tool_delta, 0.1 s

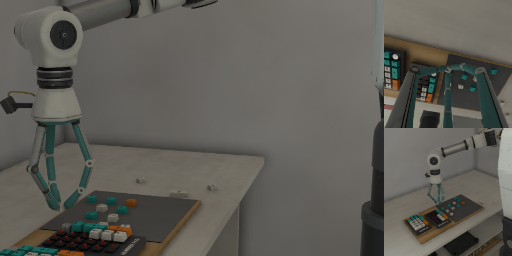R -229 336 1019, 0 100 1, 53 0 85, 13, tips 0 -11 199, 12 6 199, -12 7 199. Base. Camera 399, 0 20 98, 100 -1 0

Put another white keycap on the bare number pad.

R474488499491502539487t500504499i494496498m506496498 B500500500
